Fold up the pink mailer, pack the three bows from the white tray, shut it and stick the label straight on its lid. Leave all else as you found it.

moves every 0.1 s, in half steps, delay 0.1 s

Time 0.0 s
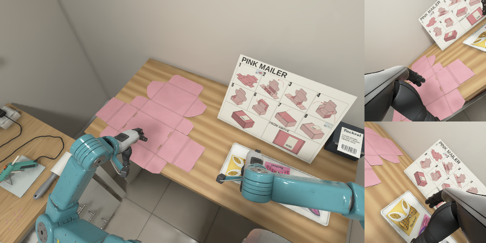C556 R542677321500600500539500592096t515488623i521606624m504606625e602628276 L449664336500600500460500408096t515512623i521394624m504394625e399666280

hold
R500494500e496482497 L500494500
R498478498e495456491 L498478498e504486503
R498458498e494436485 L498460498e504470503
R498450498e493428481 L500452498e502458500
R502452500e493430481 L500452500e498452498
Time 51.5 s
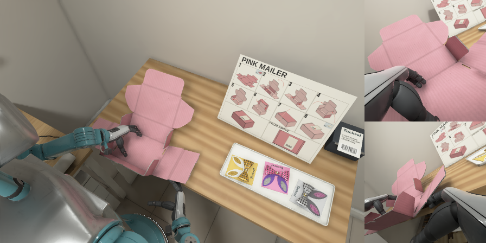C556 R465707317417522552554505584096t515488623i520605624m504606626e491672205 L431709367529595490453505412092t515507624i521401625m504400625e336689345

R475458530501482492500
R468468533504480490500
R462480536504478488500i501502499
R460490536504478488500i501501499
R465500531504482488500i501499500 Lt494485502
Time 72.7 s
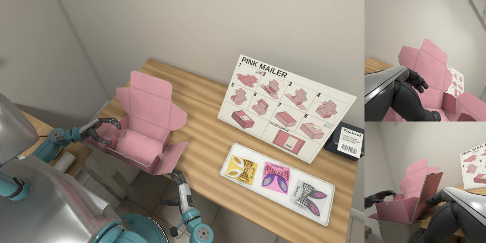C556 R470704319420541544533468589096t515488623i521606624m504606625e498672210 L416690369590520461457524413056t515488624i521418625m504418626e323690308

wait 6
Lm501501499
Lt486503499
hold
L501512504
Lm499500500
hold
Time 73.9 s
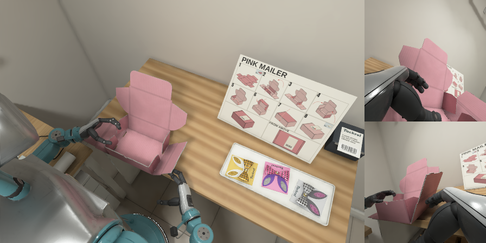C556 R470704319420541544533468589096t515488623i521606624m504606625e498672210 L416690369590520461457524413057t515490625i521418625m505419625e323690308

Lt486501498m499499501
hold
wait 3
Lt487501498
hold
hold
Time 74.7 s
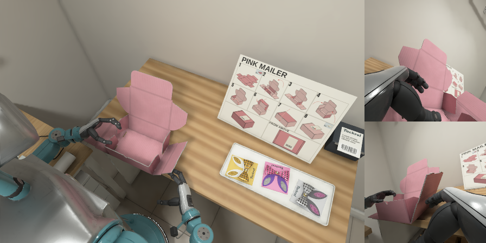C556 R470704319420541544533468589096t515488623i521606624m504606625e498672210 L416691369590520461457524413055t516488624i521418625m504418625e323690308

hold
Lm500501499
hold
Lt486502498
hold
hold
hold
Lt486503499m500500501
hold
hold
hold
hold
Lt487501498
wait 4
Lm499501499
hold
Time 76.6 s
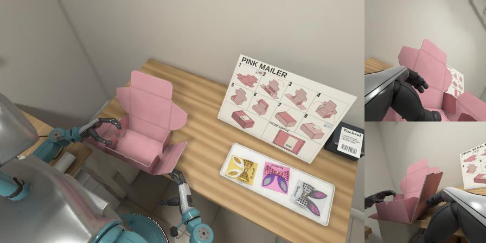C556 R470704319420541544533468589096t515488623i521606624m504606625e498672210 L416691369590520461457524413056t516488624i521418625m504418626e323690308

L502512502504500499500
L502508502511500496500
L502506502517500493500
L503504505515498492500m501499500
L503506507513498494500t486505498i500497500m501497500
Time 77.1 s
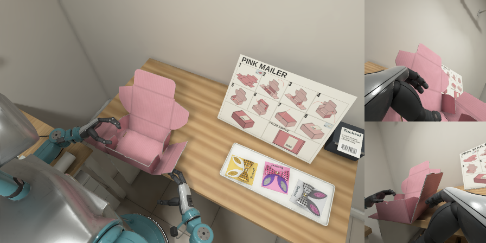C556 R470704319420541544533468589096t515488623i521606624m504606625e498672210 L416690370591520463458531415055t516488624i521418625m503418625e326691307

L505506509509500497500t486506498m501496500
L504508511i500498500
L504510511502500500500t486509498i500495500m500494500
L504510511500500500500t486506498i500497500m500498500
L506508511500500500500t486511498i500493500m500493501
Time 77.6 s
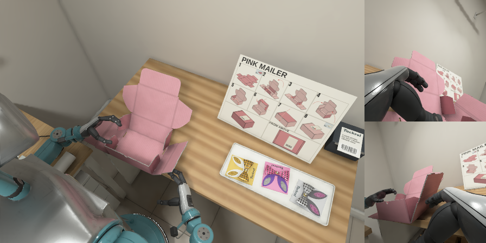C556 R470704319420541544533468589096t515488623i521606624m504606625e498672210 L417689371591520463458533415066t516495624i521413625m504413625e326692308

L504508511500500502500t486508498i500497500m500497501
L504508511500500502500t486512497i500492500m500492500
L504508511500500500500t486507497i500497500m500497500
L504510513500500500500t487511496i500492500m500492500
L502510511498500502500t487507497i500497500m500497500
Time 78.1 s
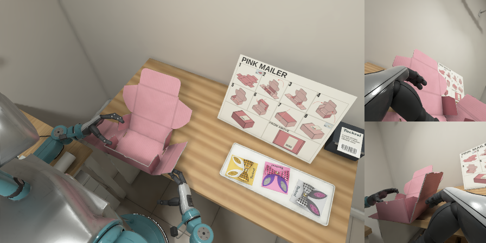C556 R470704319420541544533468589096t515488623i521606624m504606625e498672210 L418689373590520462458529414085t515506624i521406625m504406625e326692311

L502510511497500504500t487510495i500493500m500492500
L502510511495500503500t487504497i500498500m500497500
L503510509493500503500t488507495i500494499m500493500
L501512506493500503500t489504496i500496499m500495500
L501512504495500503500t490502497
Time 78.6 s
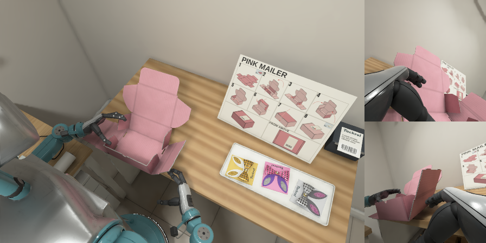C556 R470704319420541544533468589096t515488623i521606624m504606625e498672210 L419690374590520461457520412096t513515621i522396625m504396626e324691314

L500510502495500503500t491496499i500501500m500500499
Lt491495500i500501500
L498508498t497493503i500502501m500502500
L498506498t502492504i500504501
L496506497t502484504i499509502m499504501
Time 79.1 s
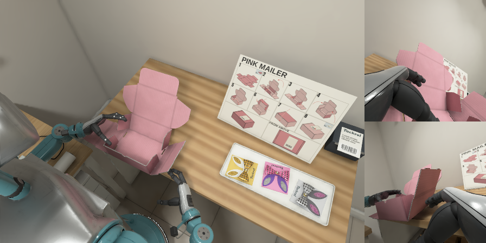C556 R470704319420541544533468589096t515488623i521606624m504606625e498672210 L419691374589521460457517412096t514510623i521397625m505395625e323690314

L496506497t501474503i499516503m499509501
L498504498t501463501i499523503m499513501
L498504498t501466498i499522501m499514501
L499504496t501475496i500517499m499511500
L499504496t499514498i501497497m499513499
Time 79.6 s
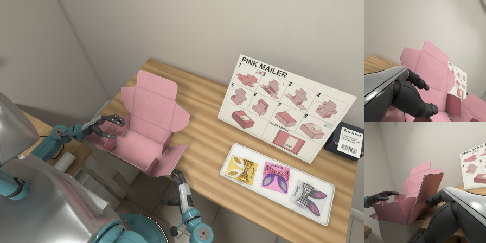C556 R470704319420541544533468589096t515488623i521606624m504606625e498672210 L418691373589521460457519412035t517467625i520426628m505409626e323690312

L499506496496500501500t498512500i501502498m498520499
L499506496t497520500i501496498m498517498
L499508494t496513499m498513498
L499510494496502501500t495519499i500492500m499500500
L501512494496500501500t495523498i500488500m499490501
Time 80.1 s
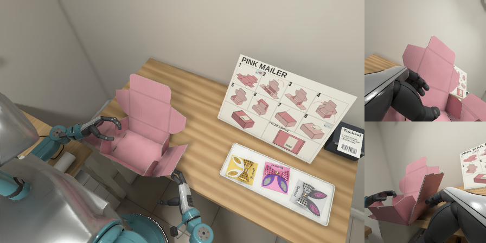C556 R470704319420541544533468589096t515488623i521606624m504606625e498672210 L417691372589521460456517412043t517484624i521423625m504429624e322690312

L500510498496500501500t496520498m499487501
Lt498514498m498485501
Lt499506499m497488500
Lt501498501m498494500
Lt502487503i500505500m499502500
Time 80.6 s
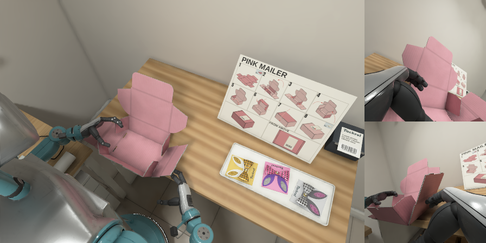C556 R470704319420541544533468589096t515488623i521606624m504606625e498672210 L417692371589521460456517412080t513506622i521412625m505409625e321690311

Lt502477503i499511500m499509500
Lt502467500i499518499m499512499
Lt502472498i499515499m498510499
Lt501485497i500505499m498504499
Lt500503500i500494501m498498501
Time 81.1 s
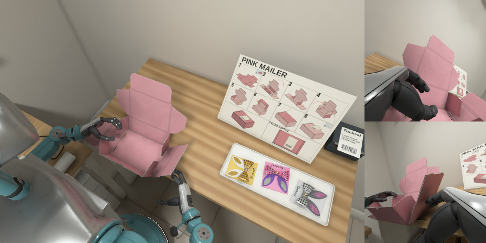C556 R470704319420541544533468589096t515488623i521606624m504606625e498672210 L417692371589521460456517412033t516472624i520430625m506420624e321690311

Lt499512501i501489501m498496501
Lt499515502i500490501m498495501
Lt499512500i500493500
Lt500509500i500495500m498497500
Lt500507500i500496500
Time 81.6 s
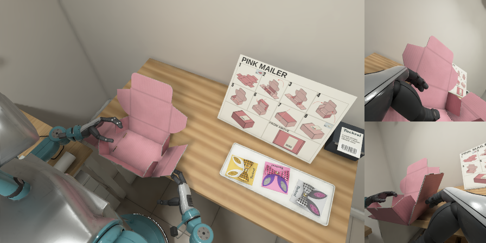C556 R470704319420541544533468589096t515488623i521606624m504606625e498672210 L417692371589521460456516412054t515485625i521418626m506414625e321690311

Lt500505500
Lt500504500i500498500
Li500498500m498500500
Lt500502500
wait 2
Lt499501500
hold
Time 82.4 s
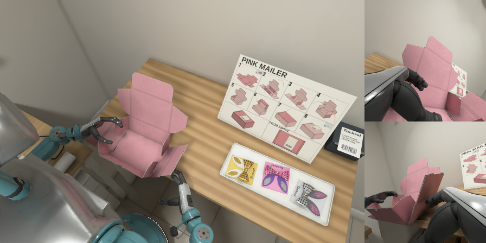C556 R470704319420541544533468589096t515488623i521606624m504606625e498672210 L417692371589521460456516412066t516493625i521413626m506412625e321690311

hold
Lt500501500m498500501
hold
Lm498500500
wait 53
L508486503i500499500
L513468504497500504500t500502500i500498500m498499500
L517466505502500514500t500507500i500493500m499494500
L518476503506500525500t500512500i500489500m500489501
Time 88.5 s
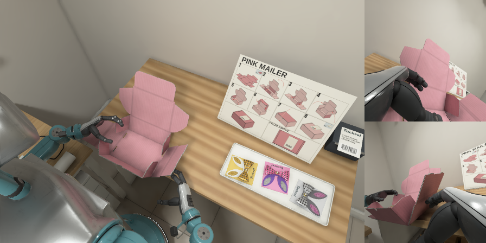C556 R470704320420541544533468589096t515488623i521606624m504606625e498672210 L419688372589523460456515411068t515494625i521412626m504411625e319688316

L520484501507498532500t500511500i500490500
L522488500508498536500m500494500e510502540
L524490500510498536500
L524492500510498536500
L522498500512498538500
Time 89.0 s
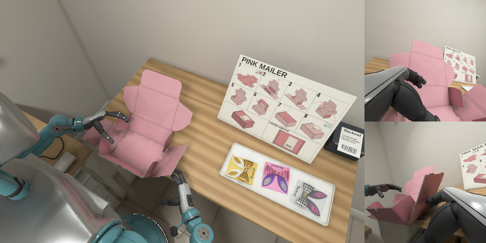C556 R470704319420541544533468589096t515488623i521606624m504606625e498672210 L423685371579549463453509412091t515506625i521400626m504401625e320688325

L521502497514496539500
L519508493515496535500
L520514491517498535500
L520520489519500535500
L518524489519498533500
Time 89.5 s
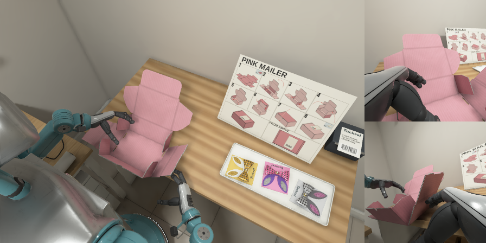C556 R470704319420541544533468589096t515488623i521606624m504606625e498672210 L428688371558577473454504411091t515506625i521400626m504400625e331691336

L518526487519498533500
L517528484519500533500
L513542482514500529500
L507556479511500520500
L501562480
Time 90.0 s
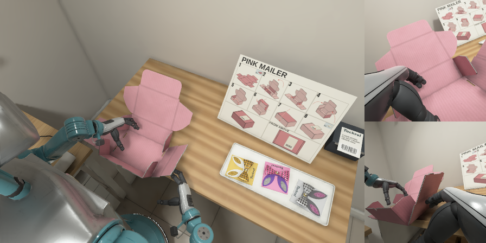C556 R470704319420541544533468589096t515488623i521606624m504606625e498672210 L432698367532594489454505412091t515506625i521400626m504400625e343693340

R495498493t500509502i500498501m500497500 L496558485502500502500
R477490464495492505500t500511502i500492501m500491500 L495544493
R460480435488482510500i500489501m500488500 L498526498
R450472433484478512500t500506500i500488500m500488500 L503512505
R447468455484478510500t500504500i500496500m500495500e549446496 L506510511
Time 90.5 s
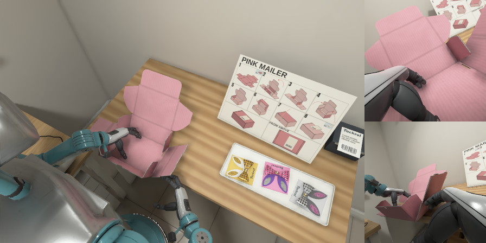C556 R464701310415539535527474593084t515498625i521596626m504597625e500664204 L431708365530595490453506412091t516507625i521401626m504401625e339694335

R446462493483478505500t500503500i500496500m500496500 L510510514m500499500
R446458522484478501500t500504500i500497500 L508512513
R456462531486482498500t500511501i500492500m500495500 L506512511t499495501m499496501
R465468529488486498500t500502500i500499500m500499500e568478578 L503514509
R469470529488488498500t500499500i500502500e551486573 L501516506t498492501m499495501
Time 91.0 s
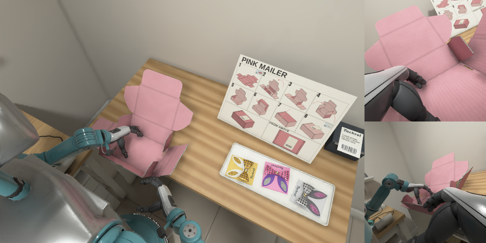C556 R450692310410541514510488599068t515506625i521587625m504590625e521654219 L433709367530595491453506412094t516511623i521401626m505403625e341694336

R478478523492492497500e532492554 L501520504t498491502m499494501
R492490513e514496525 L501524504t498490502m499493501
Re503500507 Lt498488503m498492501
Lt498487503m498491501
Lt498486503
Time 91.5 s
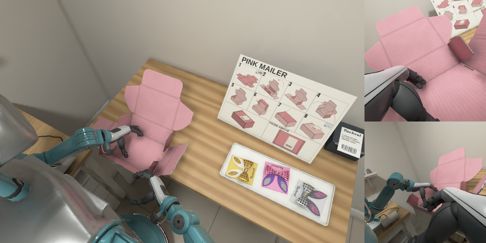C556 R446688313410543508505492600073t515503625i521591625m504591625e526653226 L433709367530595491453506412095t516511623i521401626m505403625e341694337

Lt498485503m498490501
L501526504t498484503m498490500
Lt497483503m498489500
hold
R503500505 Lt497482503m497491500
Lt497481503
Lt497480503
Lm497494500
Lt498479503
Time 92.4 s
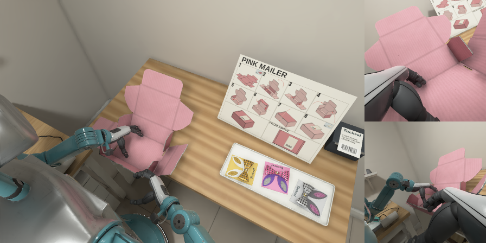C556 R446688313410543508505492600073t515503625i521591625m504591625e526653226 L433709367530595490453506412096t515510624i521401626m504398625e341694337

R501500506498500502500 Lm497495500
R496496522492500501500 Lt498478503m497496500
R492494539488502498500e500526535
R490492547487504496500 Lt498478502m498497500
R490492547487504496500 Lt498477502m498498500
R489492553485504495500 Lt497478502m498499501
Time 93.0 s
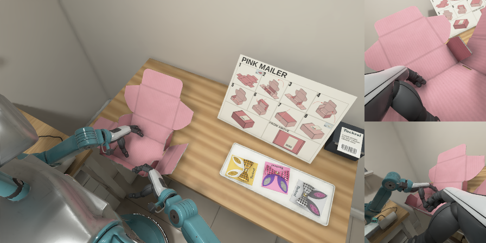C556 R444687320411545505506501600073t515503625i521591625m504591625e524661234 L433709367529595489453505412094t516507624i521401626m504396625e341693337

R486492571479506493500 Lm498501501
R483498580476510488500 Lt497480502m498502501
R485510570477510482500 Lt496480502m499503501
R488526549482508475500
R494540527491508468500 Lm499504501
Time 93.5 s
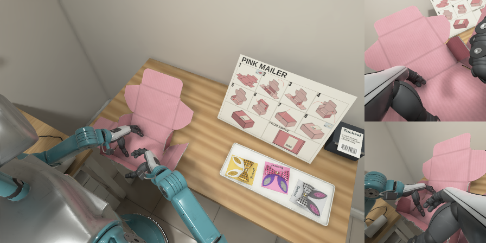C556 R441687335415553502513517598073t515503625i521591625m504591625e518675251 L433709367529595489453505412093t516507624i521401626m504396625e341693337

R496548513495508467500 Lt496480503
R497546506499508471500 Lm499505502
R499536504502510476500t500502500i500496500m500496500 Lm499506502
R499520504505512485500t500508500i500491500m500490500 Lt496483503m499504502
R499508504506514491500t500510500i500488500m500488500 Lt498491502i500502501m500503501
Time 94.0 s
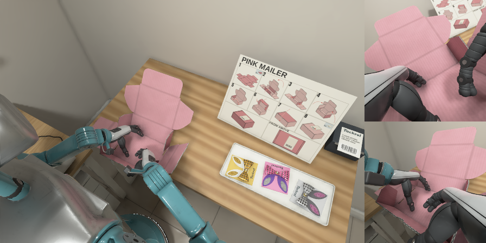C556 R440698339433574507526515595070t515504625i521589625m504589625e510683258 L433709367530595490453505412093t516507624i521401626m504397625e341693337

R500502502507514495500t500510500i500488500m500488500 Lt499489502i500505501m500504500
R502498502507514497500t500510500i500488500m500488500 Lt499483503i500509502m500506501
R502494502508514499500t500497500i500488500m500488500 L500526500500500502500t499478503i500511501m499507501
R501494504508514499500t500502500i500499500m500501500 Lt499479503i500507501m499506501
R499496504508514499500t501518497i500491498m500497499 L500524500t498480503i500503500
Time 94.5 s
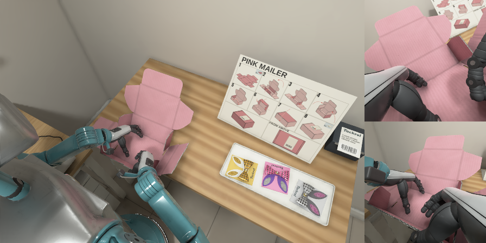C556 R440698340437575520539508592042t515514625i521570626m504570625e505686254 L433709368529595490453505412089t517508624i521411628m505398625e341693337

R499496504506512499500t502526495i500488497m500495498e487508492 Lt498482503i500499500m499506501
R502498502504508501500t503533491i499480494m500489497 Lt498484503i500498500m499506501
R504498503504506501500t502526491i499484495m500490497 Lt498485502i500497500m499505501
Rt502522491i499485495m500488497
Ri500488496m500490498 Lt498484503i500500499m499505501
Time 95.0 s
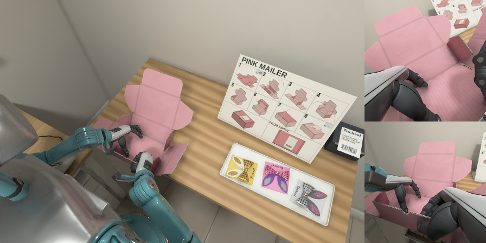C556 R440697340439574529547503588002t517542619i520555621m504562622e502688252 L433709368529595490453505412089t517508624i521409628m505398625e341693337

Rt502516493i500486495m500492499
Rt502518492i500484494m500493499 Lt498485503i500499500
Rt502520491i499483493 Lt498487502i500498500
Rt502522490i498483493m501493498 Lt498488502i500498500m499504501
Rt502524489i497482492m501492498 Lt498487502
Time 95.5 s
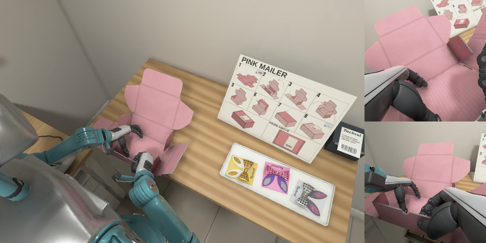C556 R441697340440574529547503588000t517541620i523553623m504555622e502688252 L433709368529595490453505412090t517508624i521408627m505398625e341693337

Rt502525488 Lt498486502
R497500504500500500500t502526487 Lt498487502i500499500
Lt498489502i500498500
Lt498490502m499503501
Lt498491502i500498500
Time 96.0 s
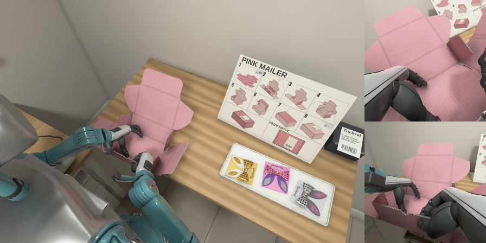C556 R441696340440574530547503588000t517541621i521552623m505554624e502688252 L433709368529595490453505412092t517509624i521406627m505398625e341693337

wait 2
L496490501t498486502i500503500m499504501
L494456501t499474503i500511501m499508501
L493432505499500494500t500465500i499519501m500512501e510494526
L487432504494500487500t501467497i499520499m500512500e498490526
L481444505489500480500t499517497i500488497m500500499
